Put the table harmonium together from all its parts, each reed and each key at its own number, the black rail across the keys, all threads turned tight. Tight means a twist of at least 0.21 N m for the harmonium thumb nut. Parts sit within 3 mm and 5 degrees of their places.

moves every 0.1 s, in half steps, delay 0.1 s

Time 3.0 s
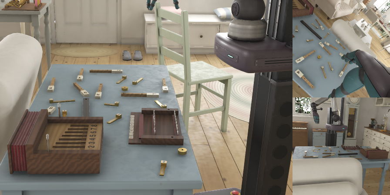C521 R521580716500600500404500473096t515488623i521606624m504606625r487607622l472604602e584483662

hold
R501500498 B503503497
B510512488
B521524476
B531534465
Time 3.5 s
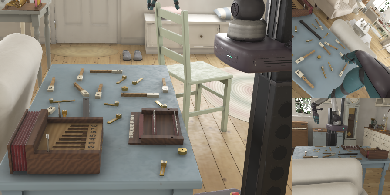C521 R521580715500600500403500475096t515488623i521606624m504606625r487607622l472604602e583483660

B539541457
B542545453
R499500502 B541544454
B537539459
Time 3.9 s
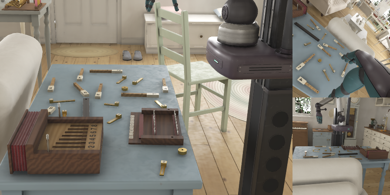C521 R519580704500600500401500487096t515488623i521606624m504606625r487607622l472604602e575483644

B530532466
B520522476
B509510489
hold
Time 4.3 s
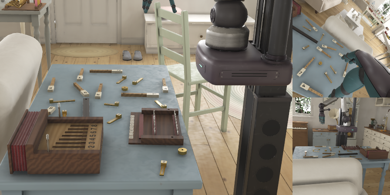C521 R516580696500600500400500496096t515488623i521606624m504606625r487607622l472604602e566483630

hold
hold
hold
hold
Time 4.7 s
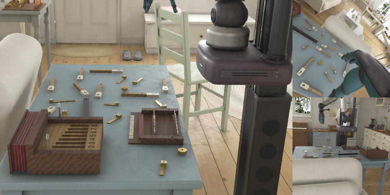C521 R517580697500600500400500496096t515488623i521606624m504606625r487607622l472604602e566483630

hold
hold
hold
R501504498
R501516498e500516500
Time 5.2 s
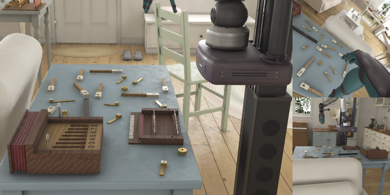C521 R517580697500600500400500496096t515488623i521606624m504606625r487607622l472604602e566483630

R501534498e500534500
R500552500e499550502
R500564500e499558504
R500568500e499560504
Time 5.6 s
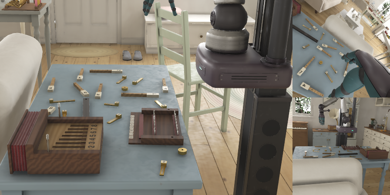C521 R517584697500600500400500496096t515488623i521606624m504606625r487607622l472604602e566486630

R501562498e500560500
R501544498e502554494
hold
hold
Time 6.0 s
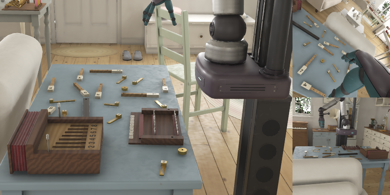C521 R517594697500600500400500496096t515488623i521606624m504606625r487607622l472604602e566495631

hold
hold
hold
Rm500499500
Ri498500500m500488501r500494501l500499500
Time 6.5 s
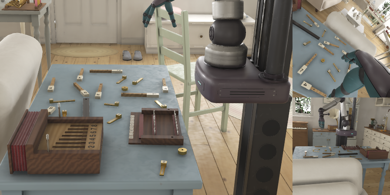C521 R517595697500600500400500496096t515488623i521606624m504606625r487607622l472604602e566498630

Ri496500500m500457488r500467498l502482507
Ri495500500m502442464r502438474l505451500
Rm502456455r502445453l507438474
Ri498500500m502480465r503470452l505457455
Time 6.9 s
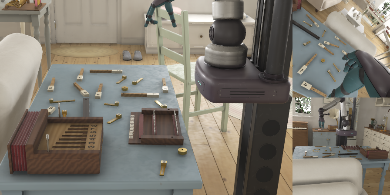C521 R517595697500600500400500496076t515488623i517605624m505553602r487555609l474568608e566498630

Rm501495485l503484459
Rm500498493l500499479
Rm500500496l500500494
R500496500500498500500t500510501i500490501r500500496l500501498
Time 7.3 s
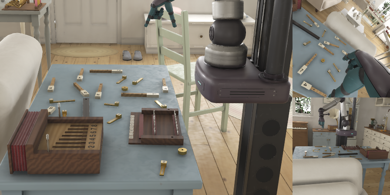C521 R517595697500600500400500496071t515488623i516605624m506543578r490540570l478539562e566498630

R497490500500496500500t500512501i500489501
R493484502500490500500t500514501i500486501m500500499
R485484506500482500500t500512500i500487500l501500500
R475488508501470498500t500513500i500487500
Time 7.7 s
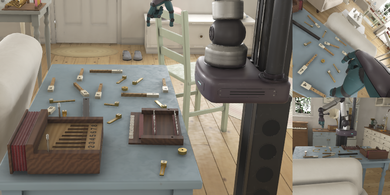C521 R516593697500600500400500493051t515501624i516591625m506544574r490540566l478539560e566498630

R467494512501458498500t500513500i500488500
R459500516501446498500t500512500i500488500
R452510518500438497500t500510500i500488500
R447522519500432497500t500509500i500488500
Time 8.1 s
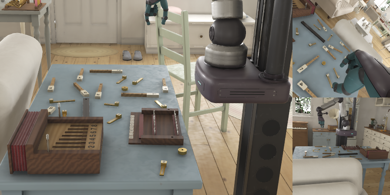C521 R511592699501600501404501472028t515517624i516575625m506543574r490540566l479539560e564500636

R444536519500430497500t500509500i500495500
R445548520501430498500t500508500i499495500
R447562519501432498500t500506498i500491498r500500499l500500499
R449574519503434500500t500502500i500497500l500499500
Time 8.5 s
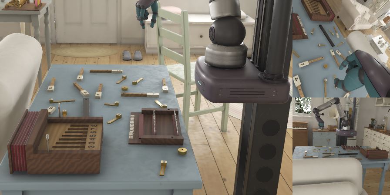C521 R504597702502600501418502443014t515526625i515567625m506543574r490540566l479539560e559506650

R455588515503440500500t500509498i501491498m500500499l500500499
R459600513503448500500t500500501i500503501m500500501l501500500
R468608511501458498500m500500501r500501500
R474612507501466498500i499505501m500500501l500500501
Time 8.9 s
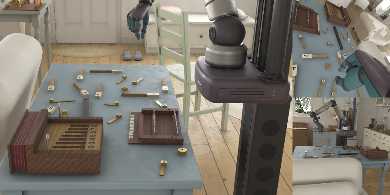C521 R496611705502600503443504418006t515531624i516561625m506543574r490540566l479539559e552517663

R479614507500472500500
R483616505502476501500
R488616503502482501500
R490614503502486501500
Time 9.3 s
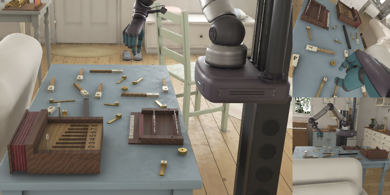C521 R492629707502600503456504410010t515529624i515564625m506543575r490540566l478539560e546528672

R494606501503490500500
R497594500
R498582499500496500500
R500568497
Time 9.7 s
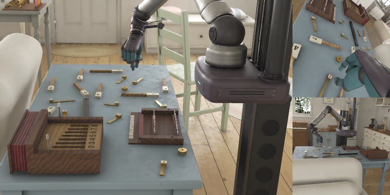C521 R491645707502600504461504408010t515529624i515564625m506543575r490541566l478539560e542538678

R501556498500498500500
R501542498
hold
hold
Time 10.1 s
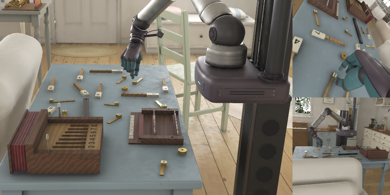C521 R491654707502600504462504407010t515529624i515564625m506543575r490541566l478539560e540544681

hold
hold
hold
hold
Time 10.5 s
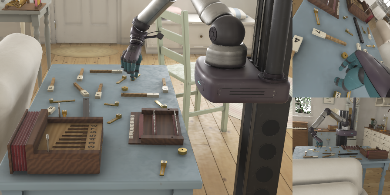C521 R491655707502600504462504407010t515529624i515564625m506543575r490541566l478539560e540545681

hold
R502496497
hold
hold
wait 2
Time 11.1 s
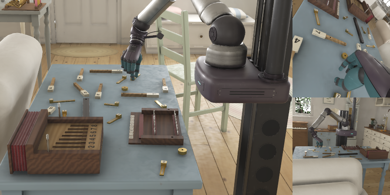C521 R491654707502600504462504407010t515529624i515564625m506543575r490541566l478539560e540545681

R501488506
R498480519500498500500
R493478551500496500500
R489488578500492500500
R488504580
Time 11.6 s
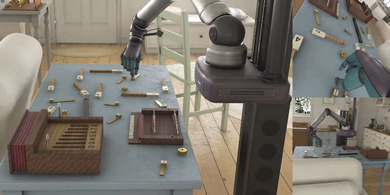C521 R491652709502600504463504407010t515529624i515564625m506543575r490541566l478539560e540545681

R491516562500494500500
R495516535
hold
hold
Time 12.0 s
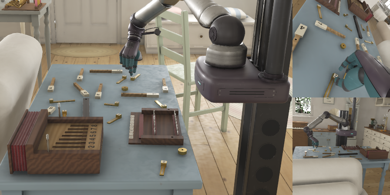C521 R489654720502600504466504406010t515529624i515564625m506543575r490541566l478539560e537556684

hold
hold
R501506498502500501500
R502514497
R502524497
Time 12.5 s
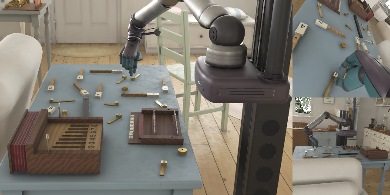C521 R489655721502600504466504406010t515529624i515564625m506543575r490541566l478539560e537557685

R502528497
R501524498
R501518498t500504500i500496500
R501512498t500505499i500496499m500500499l501500499
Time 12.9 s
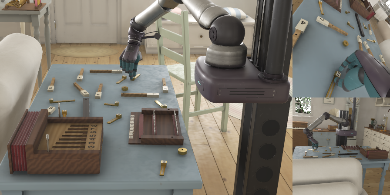C521 R489659721501600504466504406010t515529625i515564625m506543575r490541566l478539560e537559685

Rt500505500i500496500l501500500
Rt500505500i501496500
R501500498t500499500
Rt500501499i500498499
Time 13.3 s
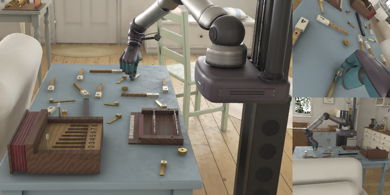C521 R489660721501600504466505406003t515533625i516560625m506543574r490541566l479539560e537560686

Rt500507498i500494498m500500499r500500499l500500499
Rt501512496i501490496m500500497r500500497l500500497
Rt501513496i502489496
R501498498i502489496m500500497r500500497l501500497
R501492498m500500497r500500497l501501497
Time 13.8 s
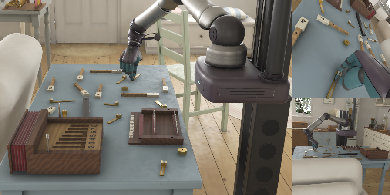C521 R489660721501600504466505406001t515535624i516559625m506544571r490540563l479539557e537560686

R501474496500498500500m500500497
R500452487500496500500m500500497r500500497l500500498
R496428453502486501500m500500497r500501497l500500498
R489416414503474502500
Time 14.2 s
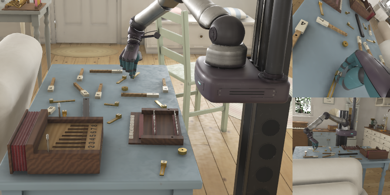C521 R488658721501600504467505406002t515535624i516559625m506544568r490540560l479540554e537558685

R483418374503462502500m500500497r500501498l500501498
R477430346503454502500e485384429
R476446328503450502500m500500497r500501498
R476458322505448504500
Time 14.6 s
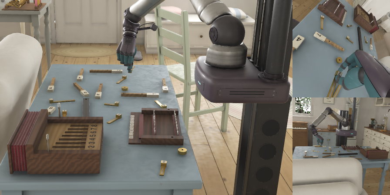C521 R485645702499600506486506401002t515535624i516559625m506544565r490541557l478541552e536542678

R477466318503446505500m500501498l500501499
R475470316503446505500
R475476316502446504500
R475480316502446504500
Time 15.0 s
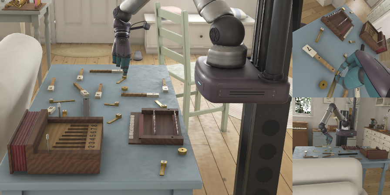C521 R481640675494600508513509401002t515535624i516559625m507545562r490542556l478542551e533529666

R476484315502444504500
R478486316502444504500
R478486316501444506500
R477488318501446506500
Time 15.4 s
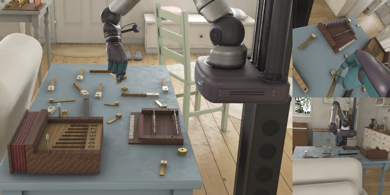C521 R477638647490599507541510409002t515535624i516559625m507545562r490542556l478542551e529522656

R474490318501446506500e449488429
R474492318501446506500e443496427
R475494316499446507500e440502424
R475494316498444506500
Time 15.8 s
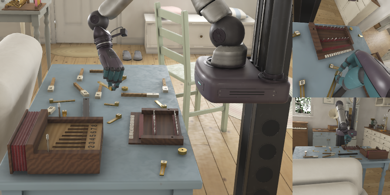C521 R472636620486599504565512425002t515535624i516559625m507545562r490542556l478542551e521520646

R475496319498444506500
R474496318498444506500
R475498319498446506500
R474498318498446506500
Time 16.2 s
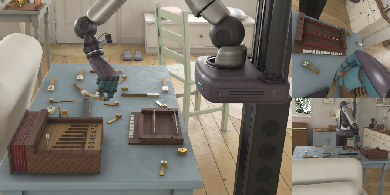C521 R468636592483598499583514447002t515535624i516559625m507545562r490542556l478542551e512522634

R474500318498446506500
R474502318496446505500
R475508319495446506500
R476512322495446506500
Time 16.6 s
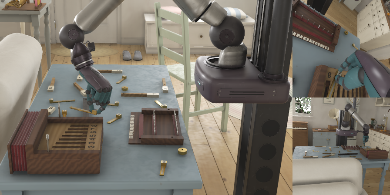C521 R464636568481598493594516469002t515535624i516559625m507545562r490542556l478542551e501528620

R475522332495448506500
R477532349496454505500
R483540389498466503500
R492544433
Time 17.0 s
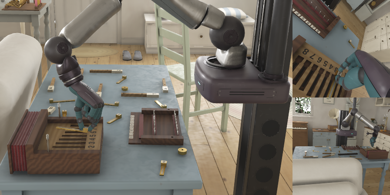C521 R459640538482597485598518498002t515535624i516559625m507545562r490542556l478542551e493540602

R497532469499490502500
R500518490t502512497r499501499
hold
hold
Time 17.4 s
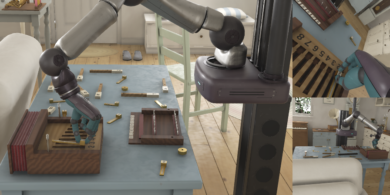C521 R458645532483597484598518504002t516535624i516559625m507545562r490543556l478542551e490547594

hold
hold
hold
R502498504
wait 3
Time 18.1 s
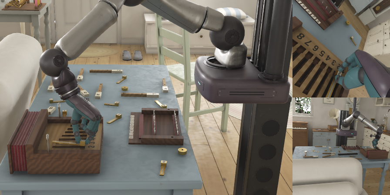C521 R458645532483597484598518504002t516535624i516559625m507545562r489543556l478542551e490547594

hold
R502500504501498506500
R502504504501498508500
R502506504501498508500
R503508502
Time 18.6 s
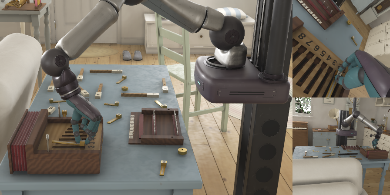C521 R458645533481597484598520505002t516535624i516559625m507545562r489543556l478542551e490546595

R505506504
R506502505
R507500508502500501500
R507498508504500501500
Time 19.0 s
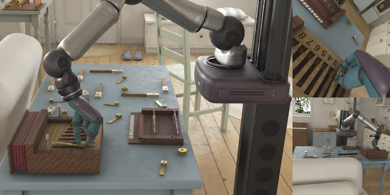C521 R458646533479596484597522505002t516535624i516559625m507545562r489543556l478542551e491546595

R506500502517502501500
R504502495528504497500
R501504493532504489500
R497504495525502482500
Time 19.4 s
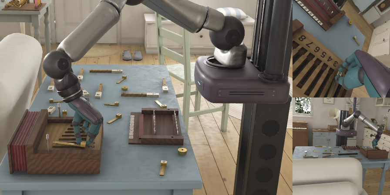C521 R458646533479597492598521506002t515534624i516558625m507545562r489543556l478542551e491546592

R494502498515502478500
R494502501506500479500
R497500500501500486500
R499500502
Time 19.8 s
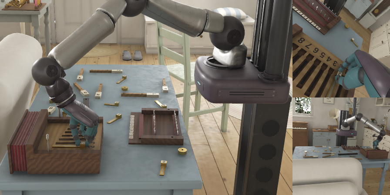C521 R458647532489599501599510507002t516534624i516558625m507545562r489543556l478542551e490553585

hold
hold
hold
R502498501t501510497i501493498
Rt500503499i500498499
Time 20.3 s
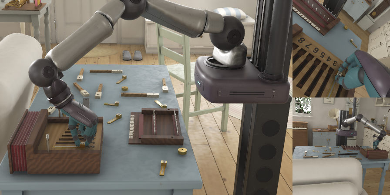C521 R458647532492600500599508507002t516534624i516558625m507545562r489543556l478542551e489556584

R502496501t500499500i500501500
R502494501t500497500i500503500
R502482501t500496500i500504500
R506470502500504500500
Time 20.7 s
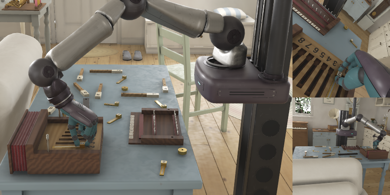C521 R458647532492600500599508507006t516532625i516561625m507545562r489543556l478542551e489556584

R530468501498524499500t500497500m500500502r500499502l500499501
R557472499500548497500m500498507r500498506l500500503
R587482500498574496500i500501501r500499504l500499504
R604488498497590495500i499501501m500500504r501498504l501498506e528412571
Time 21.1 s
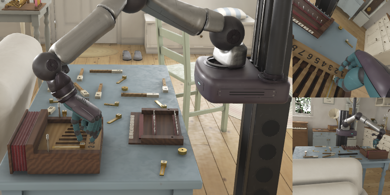C521 R462643532492600501599508493010t515529624i516564625m507543567r490541559l478541553e490551587

R615494500497598495500m500500502r500499505
R618498499495602493500m500500502l501500502
R620502501495604493500r500501503l500500502
R620504501493604492500m500500502r500500502
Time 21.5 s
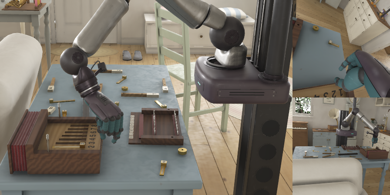C521 R479642531496600503584505447010t515529624i515565626m507543570r490540564l478540558e495537597

R621506499492604494500m500500502
R622510500494604495500m500500502r500500501l501500501
R621516502492604497500m500500502
R620524504494602498500m500500502
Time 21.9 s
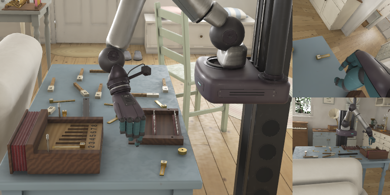C521 R497643530500600500544500410010t515529624i515565626m507543572r490540566l479539559e502526607

R610538506494596501500m499501502
R596548508496584502500
R569550506496560502500e430604536
R542544505497536500500e440596524
